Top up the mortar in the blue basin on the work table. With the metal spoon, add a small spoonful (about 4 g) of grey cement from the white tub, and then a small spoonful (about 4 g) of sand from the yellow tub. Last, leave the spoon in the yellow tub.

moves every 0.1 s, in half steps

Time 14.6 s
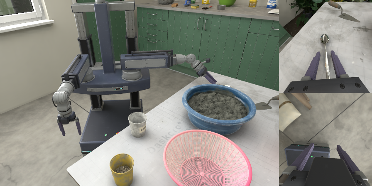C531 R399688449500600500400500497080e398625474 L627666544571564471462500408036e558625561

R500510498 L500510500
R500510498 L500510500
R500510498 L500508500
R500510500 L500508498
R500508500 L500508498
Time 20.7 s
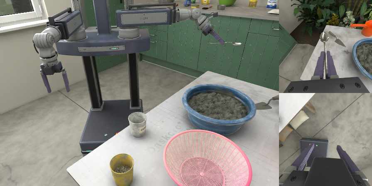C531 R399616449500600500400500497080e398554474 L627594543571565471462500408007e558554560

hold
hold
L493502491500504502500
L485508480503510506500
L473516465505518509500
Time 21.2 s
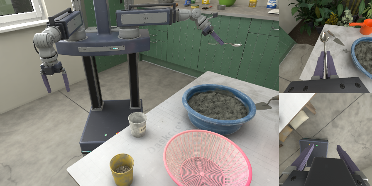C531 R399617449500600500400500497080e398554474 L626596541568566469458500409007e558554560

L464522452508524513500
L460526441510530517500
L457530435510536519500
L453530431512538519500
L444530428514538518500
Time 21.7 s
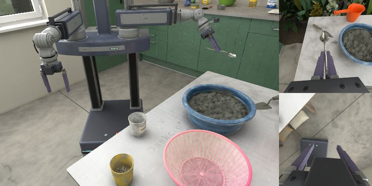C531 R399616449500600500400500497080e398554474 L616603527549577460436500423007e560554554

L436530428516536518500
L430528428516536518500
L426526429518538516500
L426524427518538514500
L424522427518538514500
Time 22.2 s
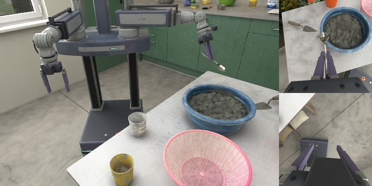C531 R399616449500600500400500497080e398554474 L600609510526588461416501445007e559554541

L422520427520536514500
L420518428520538512500
L418516430521538509500
L414514430521538507500
L413512435521536507500
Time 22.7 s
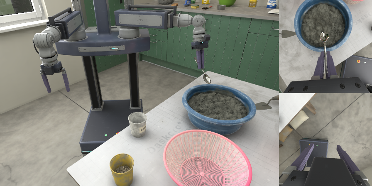C531 R399616449500600500400500497080e398554474 L581614494509596472404501473007e553554524

L409510435521536507500
L409510439523536505500
L406508440523538503500
L406506444522536501500
L407504449522536501500
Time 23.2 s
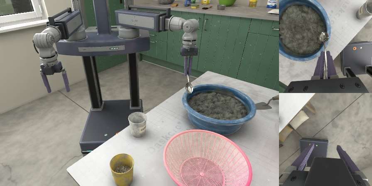C531 R399616449500600500400500497080e398554474 L559616480501599489400501502007e542554505

L407502451522536499500
L410500455522538499500
L412498455522538497500
L416496454522536495500
L419494452521536493500
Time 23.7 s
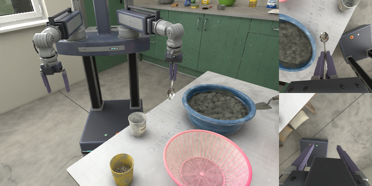C531 R399616449500600500400500497080e398554474 L538616469503600508405501532007e525554487

L425492447521536493500
L428490445521536491500
L432488442521536489500
L432486440521538489500
L434486438519538488500
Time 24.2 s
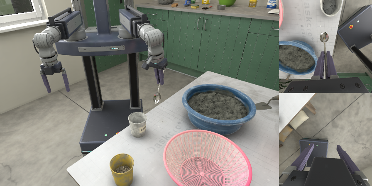C531 R399617449500600500400500497080e398554474 L522614456516596522419500559007e507554468

L434484438517536488500
L434482438516536486500
L436480438516536484500
L440480441514534484500
L447480448512530486500
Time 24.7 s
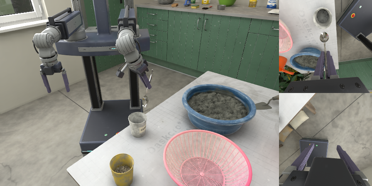C531 R399617449500600500400500497080e398554474 L507610441535590527439500580007e486554451

L461484461509522489500
L472488471505516491500
L484492484503510496500
L491496491
hold
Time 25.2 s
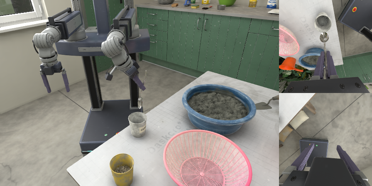C531 R399617449500600500400500497080e398554474 L501608436543587526448500585007e476554445

hold
L500498500
hold
hold
hold
hold
L502498502
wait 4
R500506502e500508500 L500506502e498508502
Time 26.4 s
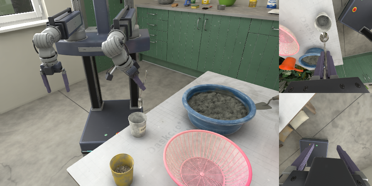C531 R399617449500600500400500497080e398554474 L502608436542587526448500585007e476554445

R500520502e500522500 L500520500e498522502
R500538500e500538500 L500538500e500538502
R500554500e500548500 L500554500e502548504
R500566500e500552500 L500564500e505552507
R500564500e500552500 L500564500e505552505
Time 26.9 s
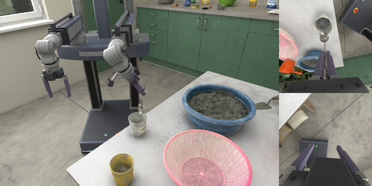C531 R399625449500600500400500497080e398562474 L502617436542587526448500585007e477562445

R500564500e500550500 L500560500e502550504
R500562500e500550500 L500556500501500496500e498550502
R500562500e500550500 L500556502e498550502
R500562500e500550500 L498558502e498550502
R500558500e500552500 L498554500e498552500
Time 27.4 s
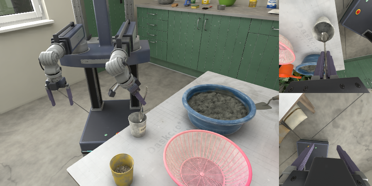C531 R399638449500600500400500497080e398575474 L502630436541587525448500585007e477575445

R500546502e500548500 L500542500e493548495
R500528500e500530500 L500524500e495530495
R500510500
hold
hold
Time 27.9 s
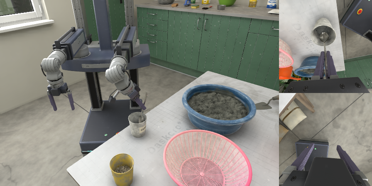C531 R399644449500600500400500497080e398581474 L501635436543587526448500585007e476581445

hold
L500502500498500502500
L500506500497500504500
L500510500495500509500
L500514500492500513500
L500516500490500515500
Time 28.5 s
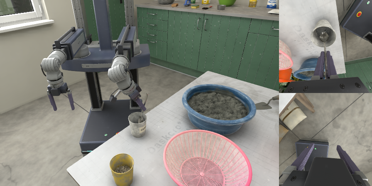C531 R399644449500600500400500497080e398581473 L501637436538589523448500585007e478581447

L500518500488500518500
L502518500488500520500
L502516502488500520500
L502514502488500520500
L504512501486500520500
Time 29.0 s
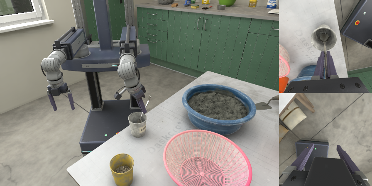C531 R399644449500600500400500497080e398581473 L502641436524596515448500585007e486581452

L504512501486500520500
L504510503488500520500
L504506503488500520500
L504504503488500520500
L506502503486500520500
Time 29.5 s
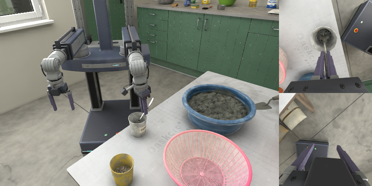C531 R399644449500600500400500497080e398581474 L503644437508600505448500585007e495581458

L504500503488500520500
L506498503488500520500
L507496505488500520500
L507494505486500520500
L509492507488500520500
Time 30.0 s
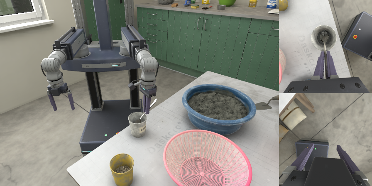C531 R399644449500600500400500497080e398581474 L504644438492600495448500585007e504581465

L509490505488500520500
L509490505488500520500
L509486507486500520500
L509482507485500522500
L511478507485500524500
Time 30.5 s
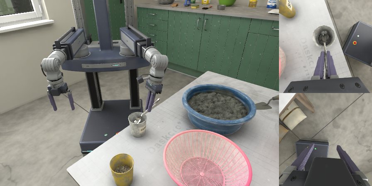C531 R399644449500600500400500497080e398581474 L507641439475596485448500585007e513581472

L511474507483500526500
L511468507483500528500
L509462507482500531500
L507460505481500529500
L504462503483500526500
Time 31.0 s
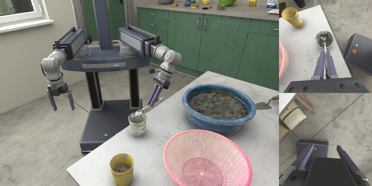C531 R399644449500600500400500497080e398581474 L509634441454584472448500585007e525581480

L502468502488500520500
L502476500492500515500
L500484500495500509500
hold
hold
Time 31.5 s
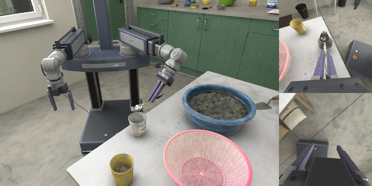C531 R399644449500600500400500497080e398581474 L509629441445577467448500585007e530581483

hold
hold
hold
R500494500 L500492500
R500482500e500482500 L500480500e502482500
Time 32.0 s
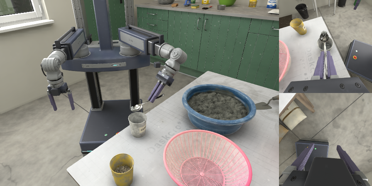C531 R399643449500600500400500497080e398581474 L509629441445577467448500585007e530581483

R500464500e500466500 L500464500e502466500
R498448500e500454500 L500446500e502454502
R498436500e500448500 L500434500e506448503
R498432500e500448500 L500432500500500500500e507448505
R500434500e500448500 L500436500e504448503
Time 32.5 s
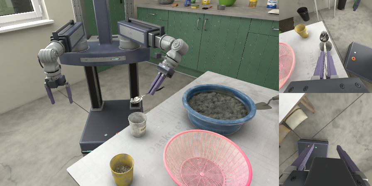C531 R399632449500600500400500497080e398571474 L510617441444575466448500585007e530571483

R500436500e500450500 L500440500e502450502
R500436500e500450500 L500440500e500450502
R500438500e500450500 L500444500e498450500
R500448500e500450500 L498454500e496450499
R500466500e500468500 L498470500e496468499
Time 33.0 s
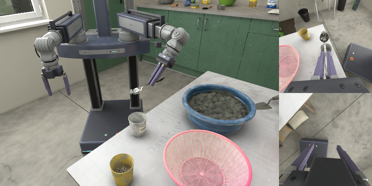C531 R399620449500600500400500497080e398558474 L509605441445577467448500585007e530558483

hold
hold
L513500504
L530498510
L553498517
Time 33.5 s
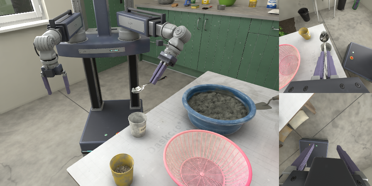C531 R399619449500600500400500497080e398557474 L513605442445577466448500585007e532557483

L569498521
L586498527
L597498530
L605498533
L605500535
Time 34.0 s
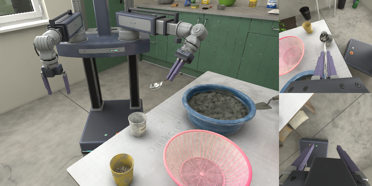C531 R399619449500600500400500497080e398557474 L534605449445576466448500585007e549557487

L605500535
L605500533
L605498533
L605498533
L605500535
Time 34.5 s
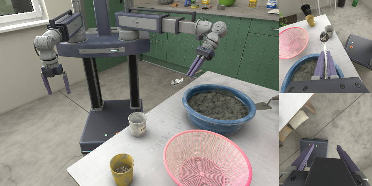C531 R399619449500600500400500497080e398557474 L559605457445576466448500585007e571557491

L605502533502500498500
L605506535503500496500
L605512533505500491500
L605518533506500487500
L605524533510500483500
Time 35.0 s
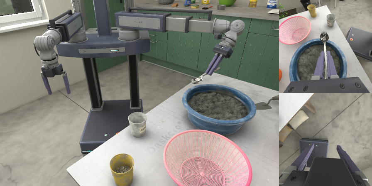C531 R399619449500600500400500497080e398557474 L584607464450581469448500585007e592557495

L603530531515500478500
L594536528519500471500
L573538521520500465500
L546536512521500463500
L516530502521500463500
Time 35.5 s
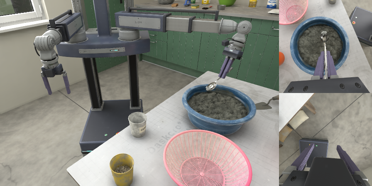C531 R399619449500600500400500497080e398557474 L602616469471594482448500585007e599557493

L497524494521500463500
L485518490521500463500
L478512487521500463500
L476504485523500463500
L474498485524500465500
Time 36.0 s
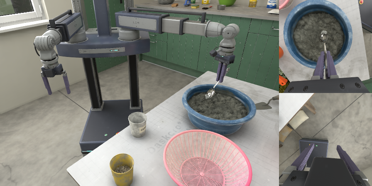C531 R399619449500600500400500497080e398557474 L599619467501600500448500585007e580557483

L474492485522500465500
L472486483522500465500
L471480481521500463500
L471474481522500465500
L472472483520500467500
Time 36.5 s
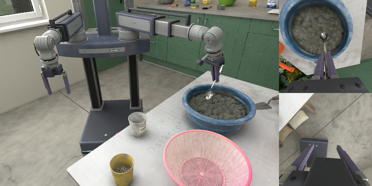C531 R399619449500600500400500497080e398557474 L592616463529594518448500585007e559557472

L474470485517500472500
L480474488513500478500
L485480492510500485500
L491486495507500491500
hold
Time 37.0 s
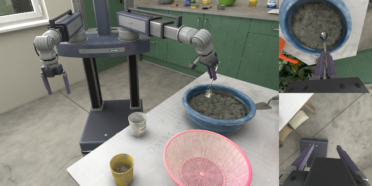C531 R399619449500600500400500497080e398557474 L589611461542587526448500585007e548557465

L498496500
hold
hold
hold
hold
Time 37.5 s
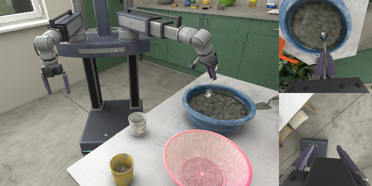C531 R399619449500600500400500497080e398557474 L588611461542587526448500585007e547557465

L489498489
L475498477
L457498461
L443498449
L427498437
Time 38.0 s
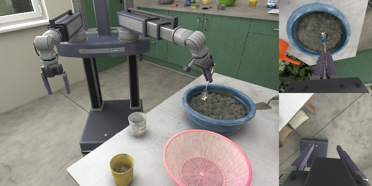C531 R399619449500600500400500497080e398557474 L580611453542587526448500586007e542557460

L418498426
L413498422
L411498421
L411498423
L413498422
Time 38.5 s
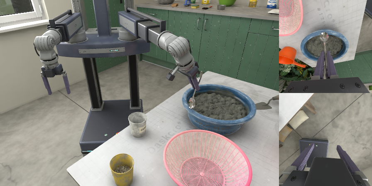C531 R399619449500600500400500497080e398557474 L560611435543587526448500585007e526557444

L413498420
L411498421
L411498423500500500500
L411498423
L413498422
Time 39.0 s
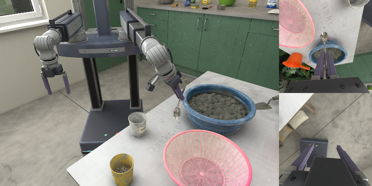C531 R399619449500600500400500497080e398557474 L539611416543586526448500585007e509557427

L413500422
L411500423
L411498421
L413498422
L413498422
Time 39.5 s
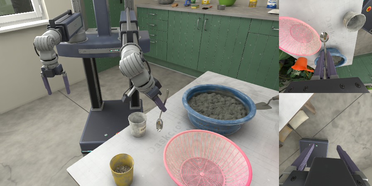C531 R399619449500600500400500497080e398557474 L519611398543587526448500585007e492557409

L411498423
L411498423
L411498423
L414498424
L420498430
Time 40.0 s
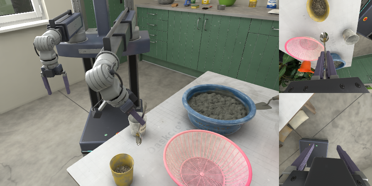C531 R399619449500600500400500497080e398557474 L498611380543586526448500585007e474557391

L432498438
R500498502 L447498452
L461498467
L477498481
L487498490
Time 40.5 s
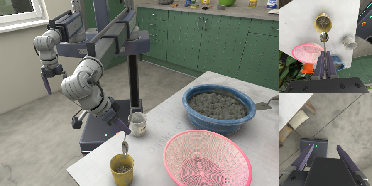C531 R399619449500600500400500497080e398557474 L488611371543587526448500585007e464557380

hold
hold
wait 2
R500508500e500510500 L502506502e500510500
R500522500e500524500 L502522502e500524500
R500542500e500540500 L500540500e502540502
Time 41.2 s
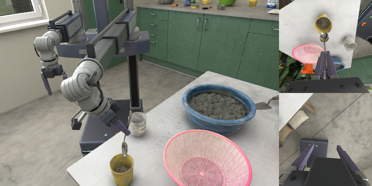C531 R399621449500600500400500497080e398558474 L487613371543587526448500585007e463558379

R500556502e500550500 L500554500e502550502
R500564502e500552500 L500562500e504552503
R500564502e500552500 L500562502e505552505
R500562500e500552500 L500560502e502552504
R500562500e500550500 L500558500e500550502
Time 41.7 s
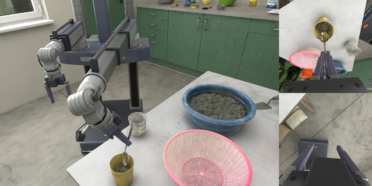C531 R399633449500600500400500497080e398571474 L487626371541588525448500585007e464571380

R500558500e500550500 L500554500e498550498
R500548502e500550500 L500544500e493550495
R500530502e500532500 Le494532497
Re500514500 L500508502
hold
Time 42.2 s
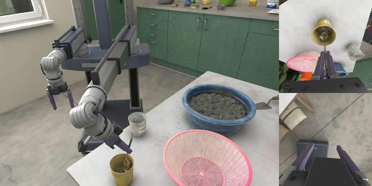C531 R399642449500600500400500497080e398580474 L487634370543587526448500585007e463580379

hold
R500498500
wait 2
L500502500498500502500
L500506500495500507500
L500510502493500511500
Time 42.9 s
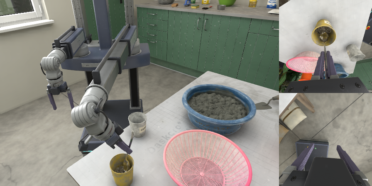C531 R399642449500600500400500497080e398580474 L488635370540588525448500585007e464580380

L500514502492500513500
L500516502490500515500
L502518502488500518500
L504516503486500520500
L504516503486500520500
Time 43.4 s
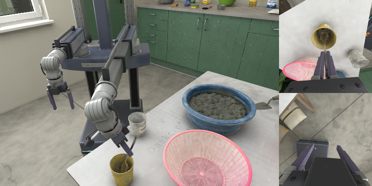C531 R399642449500600500400500497080e398580474 L488639371528595517448500585007e471580385

L504514503488500520500
L504512503488500520500
L506510503488500520500
L504508503488500520500
L505506505488500520500
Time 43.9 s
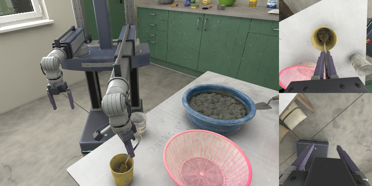C531 R399642449500600500400500497080e398580474 L489642371512599507448500585007e480580391

L504504503486500520500
L504502503486500520500
L507500505488498520500
L507498505488500520500
L507496505488500520500
